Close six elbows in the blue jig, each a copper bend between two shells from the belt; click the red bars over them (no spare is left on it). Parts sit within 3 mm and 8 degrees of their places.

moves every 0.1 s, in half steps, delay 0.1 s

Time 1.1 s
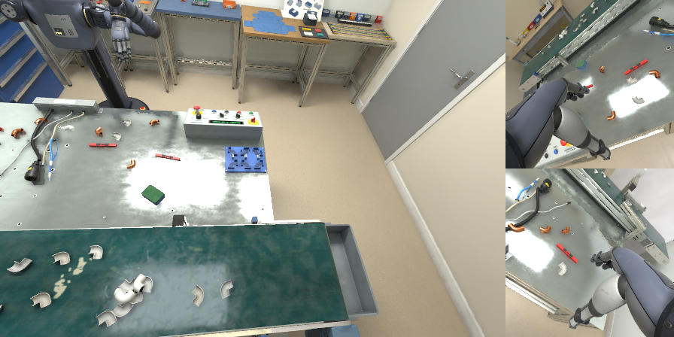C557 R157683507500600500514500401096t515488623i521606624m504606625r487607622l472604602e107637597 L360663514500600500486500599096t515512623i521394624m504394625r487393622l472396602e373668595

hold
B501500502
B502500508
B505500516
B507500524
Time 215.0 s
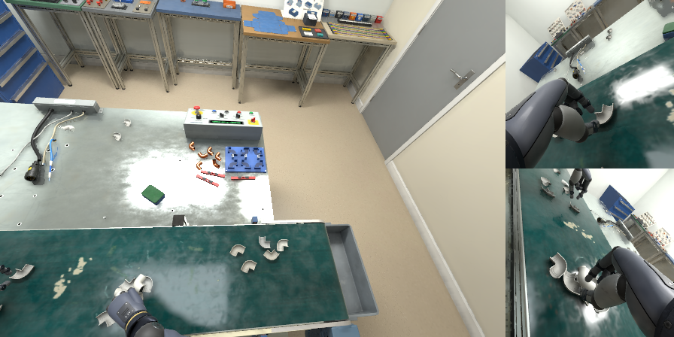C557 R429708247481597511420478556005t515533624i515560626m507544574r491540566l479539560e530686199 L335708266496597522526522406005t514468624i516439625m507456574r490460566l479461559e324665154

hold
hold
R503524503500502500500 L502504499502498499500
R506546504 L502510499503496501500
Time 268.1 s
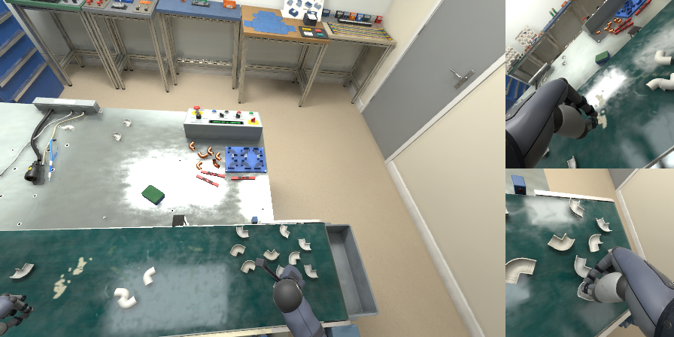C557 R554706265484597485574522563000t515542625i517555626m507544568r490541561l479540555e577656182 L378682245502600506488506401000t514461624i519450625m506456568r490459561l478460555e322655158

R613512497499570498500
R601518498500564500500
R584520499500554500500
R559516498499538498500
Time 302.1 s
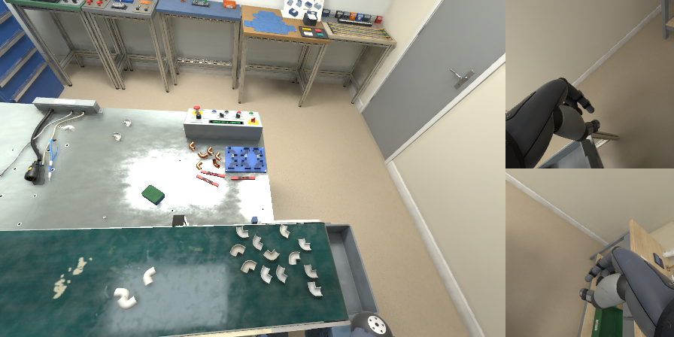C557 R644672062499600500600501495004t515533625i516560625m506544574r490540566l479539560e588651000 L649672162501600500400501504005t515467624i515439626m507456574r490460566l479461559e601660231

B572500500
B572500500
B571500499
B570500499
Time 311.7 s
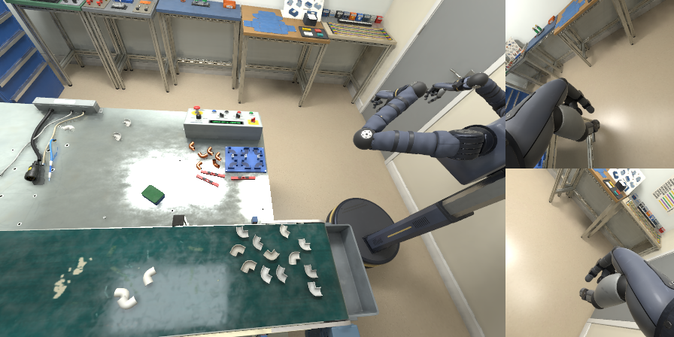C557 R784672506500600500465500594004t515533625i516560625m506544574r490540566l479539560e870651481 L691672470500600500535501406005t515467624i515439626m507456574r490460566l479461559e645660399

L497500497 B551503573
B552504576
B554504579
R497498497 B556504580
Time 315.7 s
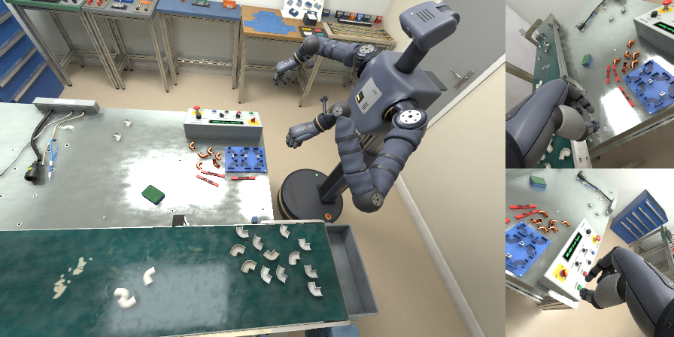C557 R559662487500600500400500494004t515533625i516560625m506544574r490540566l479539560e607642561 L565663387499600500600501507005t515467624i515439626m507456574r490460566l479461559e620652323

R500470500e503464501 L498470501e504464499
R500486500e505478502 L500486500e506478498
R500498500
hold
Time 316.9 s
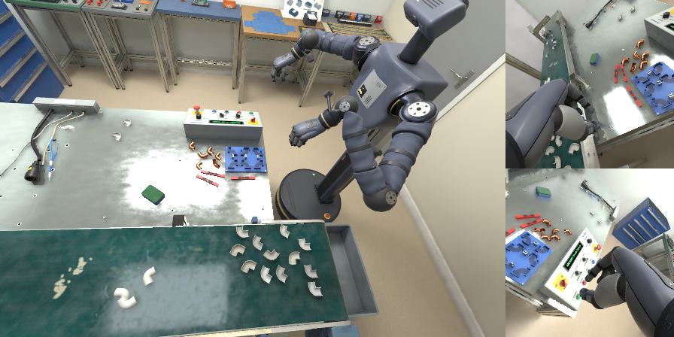C557 R551656479500600499401500487004t515533625i516560625m506544574r490540566l479539560e593635556 L565656379499600500599501514005t515467624i515439626m507456574r490460566l479461559e623644318

B547502561
B549502566
B549502566
B546502564
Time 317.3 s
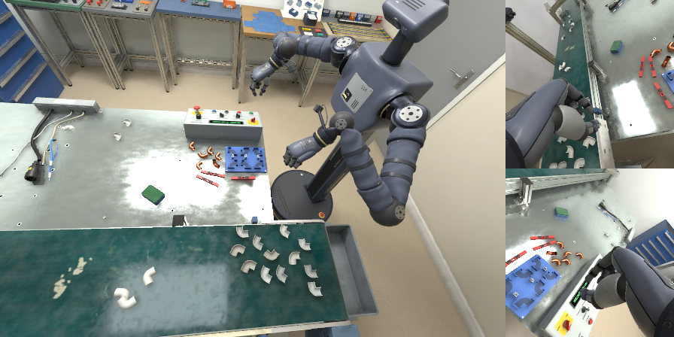C557 R526656450501600500405500469004t515533625i516560625m506544574r490540566l479539560e554635534 L557656355500600500595500532005t515467624i515439626m507456574r490460566l479461559e627644307

B540502557
B532501546
B523501532
R507496508 B512500518
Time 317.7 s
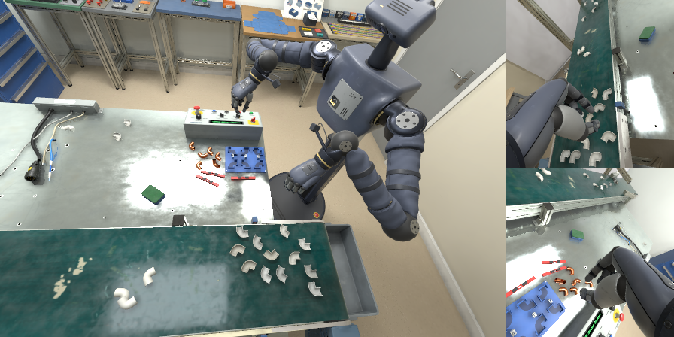C557 R508657420501600500412501453004t515533625i516560625m506544574r490540566l479539560e522635509 L556657332500600500588500548005t515467624i515439626m507456574r490460566l479461559e634644297

L505496507 B503500503
L503496507 B500500489
R502498506 B499500476
R497500503 L496500501 B499500462
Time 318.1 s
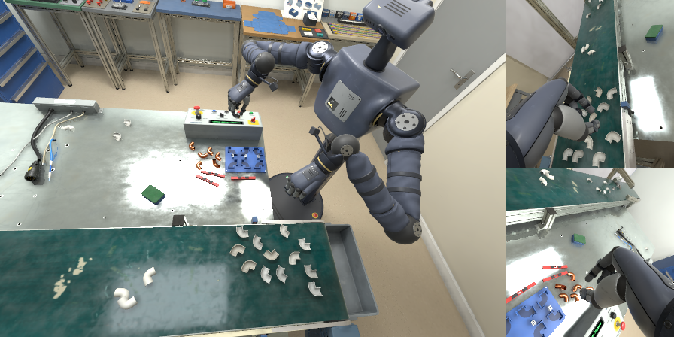C557 R507656418500600500412500452004t515533625i516560625m506544574r490540566l479539560e518635506 L555656330499600500587501549005t515467624i515439626m507456574r490460566l479461559e632645296

B500500450
R499502503 L497500503 B501500440
B500500433
R501500504 B500500428
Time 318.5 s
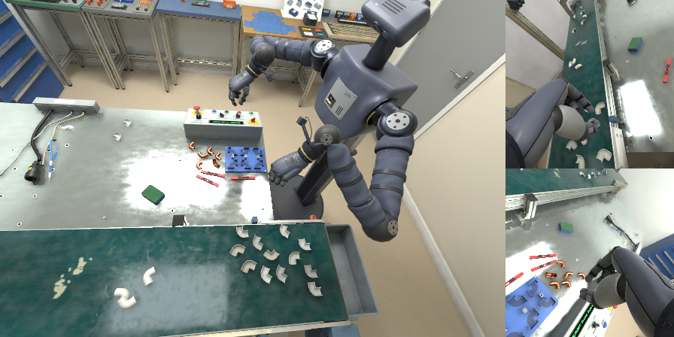C557 R506656437500600500406500465004t515533625i516560625m506544574r490540566l479539560e531635523 L541657343500600500594500535005t515467624i515439626m507456574r490460566l479461559e612645298

R503498503 B500500428
B500500430
B500500436
B500500443
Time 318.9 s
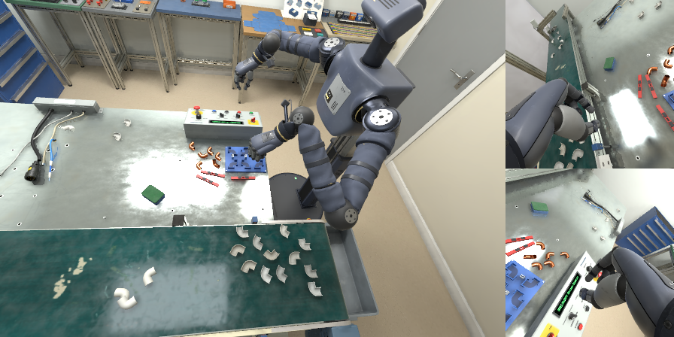C557 R511656465500600500401500487004t515533625i516560625m506544574r490540566l479539560e554635543 L524656366500600500599500514005t515467624i515439626m507456574r490460566l479461559e584645306

B500500453
R501500497 B501500465
B501500479
R499500496 L500500496
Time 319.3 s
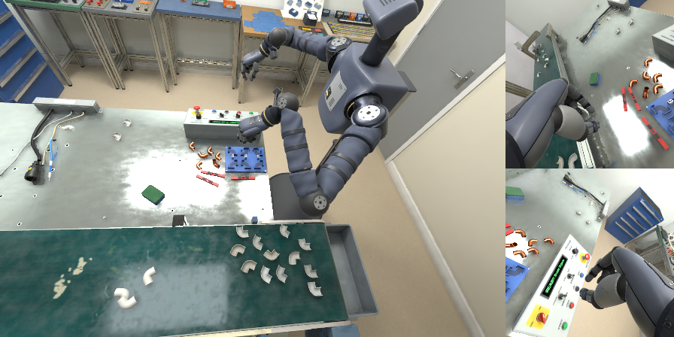C557 R518656483500600499400500502004t515533625i516560625m506544574r490540566l479539560e572635553 L516656383500600500600500499005t515467624i515439626m507456574r490460566l479461559e566645314

R498500494
hold
hold
hold
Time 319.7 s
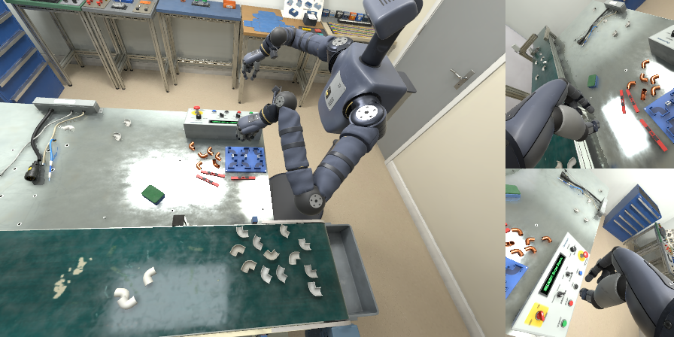C557 R518656484500600500400500503004t515533625i516560625m506544574r490540566l479539560e573635554 L515656384500600500600500498005t515467624i515439626m507456574r490460566l479461559e564645315

hold
Rt500498500i500503501m500500501
Rt500488502i499515503m499501514
Rt500472502i501528503m498515536
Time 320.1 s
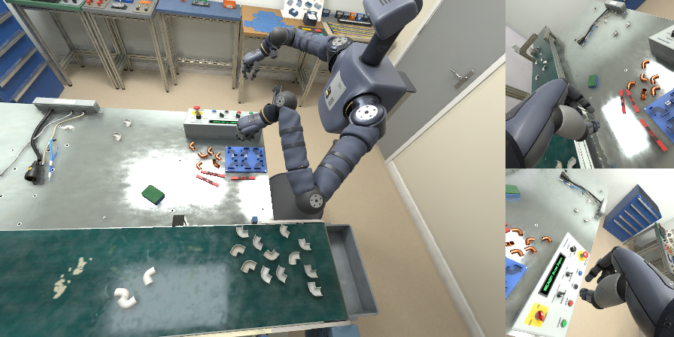C557 R518656484500600500400500503005t515532625i516561625m506544575r490540566l479539560e573635554 L515656384499600500600501498005t515467624i515439626m507456574r490460566l479461559e564645315

Rt500463499i505534500m497544546
Rt500468496i505528496m500554534
Ri507516496m502544512
Rm503523501
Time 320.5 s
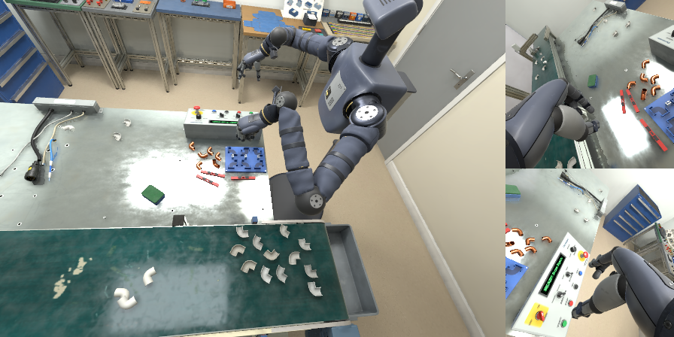C557 R518656484500600500400500503080t515495625i519598627m504583625r490540566l479539560e573635554 L515656384499600500600501498005t515467624i515439626m507456574r490460566l479461559e564645315

Rm501509499
hold
L498498490501500497500
L493496477503498497500
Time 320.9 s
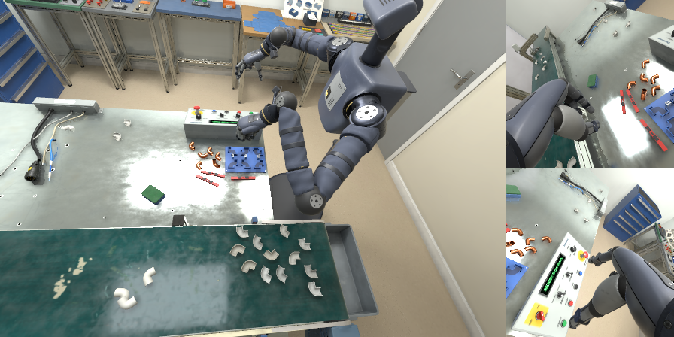C557 R518656484500600500400500503096t515488623i523602626m506606626r490540566l479539560e573635554 L515656384499600500600501498005t515467624i515439626m507456574r490460566l479461559e564645315

L485494452506496493500
L478492423509496485500
L469486396514496481500
L463484381516494481500
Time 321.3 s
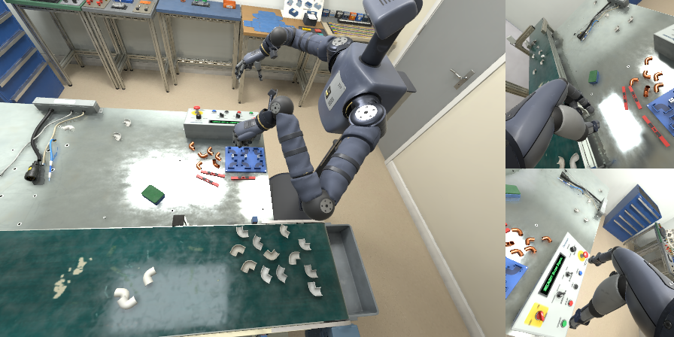C557 R518656484500600499400500503096t515488623i524601626m506606626r490540566l479539560e573635554 L512655373506600504600494500005t515467624i515439626m507456574r490460566l479461559e571642309

L462484373516494481500
L461484371516496481500
L460486374515498483500
L460486374514500486500
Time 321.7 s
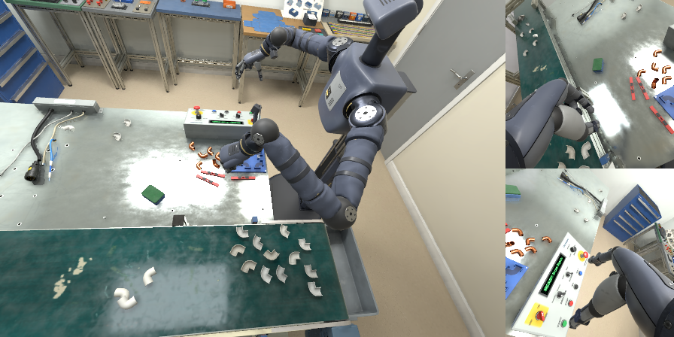C557 R518656484500600500400500503096t515488623i524601626m506606626r490540566l479539560e573635554 L505651346521596517598479502005t515467624i515439626m507456574r490460566l479461559e580635301

L464494372511504489500
L470506372509508490500
L486528379506512493500
L504552386504518499500
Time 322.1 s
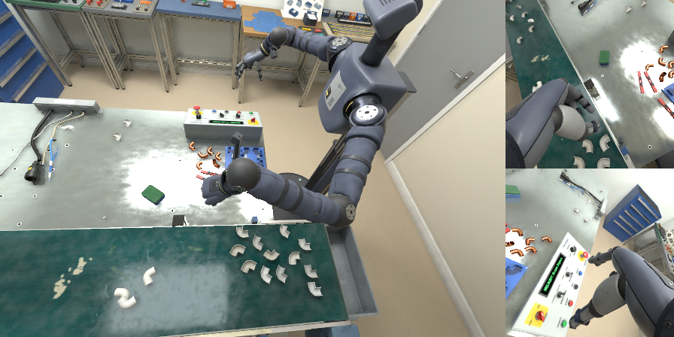C557 R518656484500600500400500503096t515488623i524601626m506606626r490540566l479539560e573635554 L497650318531591526595469496005t515467624i515439626m507456574r490460566l479461559e577633302

L523576402501524502500
L540594423496528506500
L550604441491534510500
L553608450488540513500
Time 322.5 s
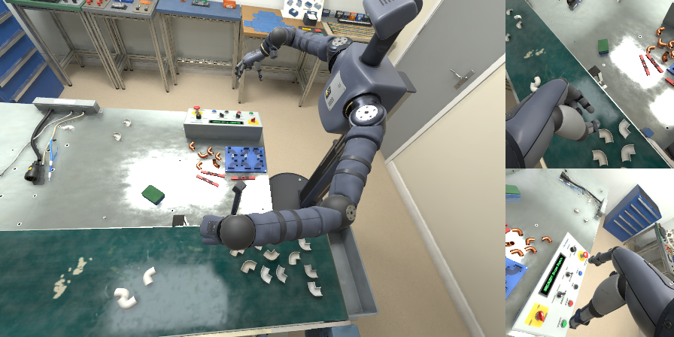C557 R518656484500600500400500503096t515488623i524601626m506606626r490540566l479539560e573635554 L502666297534591522593470479005t515467624i515439626m507456574r490460566l479461559e580634301

L554610459484544515500e559510481
L557610464481548518500
L555604471481548518500
L549592476481544516500
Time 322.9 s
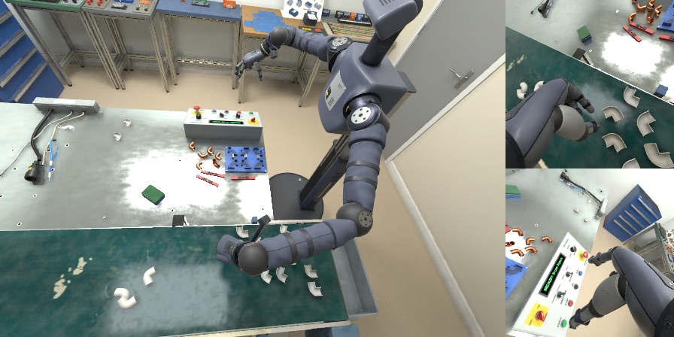C557 R518656484500600499400500503096t515488623i524601626m506606626r490540566l479539560e573635554 L513690286527596501584477452005t515467624i515439626m507456574r490460566l479461559e593637297

L536570483484534513500
L524546490490522508500
L511524496495510504500
L504508499
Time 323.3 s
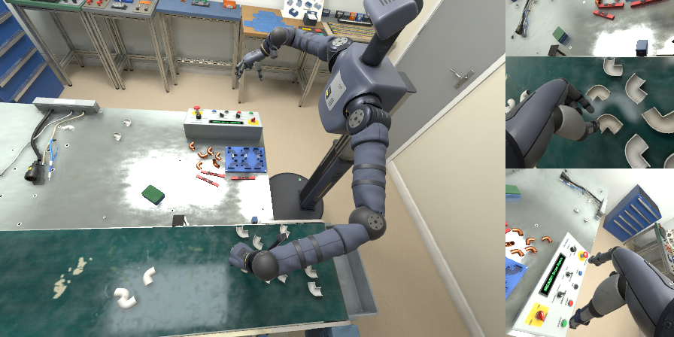C557 R518656484500600500400500503096t515488623i524601626m506606626r490540566l479539560e573635554 L521706281516597484572478434005t515467624i515439626m507456574r490460566l479461559e601638296

hold
L500500500500500500500
hold
hold
L499502503
